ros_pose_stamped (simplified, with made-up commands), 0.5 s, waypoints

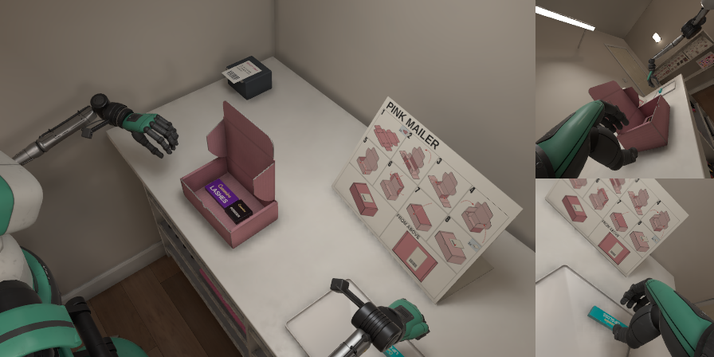R 653 -458 884, -1 -1 -100, 100 4 -1, 38, tips 15 22 124, 21 73 125, 4 75 125, -13 74 122, -27 77 109. L 523 276 907, 29 -63 -72, -31 65 -69, 41, tips 15 -19 125, 21 -75 126, 4 -75 125, -12 -76 122, -28 -78 109. Base. Camera 227 -647 1820, 38 55 -75, 81 -59 -2
right_pose: {position: {x: 0.6529, y: -0.4584, z: 0.8843}, orientation: {x: -0.693, y: -0.721, z: 0.005, w: 0.002}}
right_gripper: {position: 0.0375}
right_thumb: {thumb_x: 0.0152, thumb_y: 0.0215, thumb_z: 0.1240}
right_index: {index_x: 0.0211, index_y: 0.0733, index_z: 0.1251}
right_middle: {middle_x: 0.0041, middle_y: 0.0748, middle_z: 0.1250}
right_ring: {ring_x: -0.0126, ring_y: 0.0741, ring_z: 0.1218}
right_little: {little_x: -0.0275, little_y: 0.0765, little_z: 0.1091}
left_pose: {position: {x: 0.5230, y: 0.2756, z: 0.9072}, orientation: {x: -0.204, y: 0.905, z: -0.365, w: 0.080}}
left_gripper: {position: 0.0415}
left_thumb: {thumb_x: 0.0153, thumb_y: -0.0188, thumb_z: 0.1247}
left_index: {index_x: 0.0212, index_y: -0.0750, index_z: 0.1255}
left_middle: {middle_x: 0.0036, middle_y: -0.0754, middle_z: 0.1253}
left_ring: {ring_x: -0.0123, ring_y: -0.0757, ring_z: 0.1217}
left_little: {little_x: -0.0275, little_y: -0.0781, little_z: 0.1091}
base: {forward: 0.0000, left: 0.0000, turn_left: 0.000}

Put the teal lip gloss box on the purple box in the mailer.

right_pose: {position: {x: 0.6537, y: -0.4596, z: 0.8628}, orientation: {x: -0.694, y: -0.720, z: 0.004, w: -0.003}}
right_gripper: {position: 0.0390}
right_thumb: {thumb_x: 0.0151, thumb_y: 0.0196, thumb_z: 0.1242}
right_index: {index_x: 0.0211, index_y: 0.0733, index_z: 0.1249}
right_middle: {middle_x: 0.0039, middle_y: 0.0740, middle_z: 0.1252}
right_ring: {ring_x: -0.0126, ring_y: 0.0740, ring_z: 0.1218}
right_little: {little_x: -0.0276, little_y: 0.0768, little_z: 0.1090}
left_pose: {position: {x: 0.5230, y: 0.2757, z: 0.9073}, orientation: {x: -0.204, y: 0.905, z: -0.365, w: 0.080}}
left_gripper: {position: 0.0417}
left_thumb: {thumb_x: 0.0154, thumb_y: -0.0185, thumb_z: 0.1247}
left_index: {index_x: 0.0212, index_y: -0.0748, index_z: 0.1255}
left_middle: {middle_x: 0.0037, middle_y: -0.0755, middle_z: 0.1253}
left_ring: {ring_x: -0.0122, ring_y: -0.0753, ring_z: 0.1217}
left_little: {little_x: -0.0276, little_y: -0.0783, little_z: 0.1091}
base: {forward: 0.0001, left: -0.0001, turn_left: 0.000}
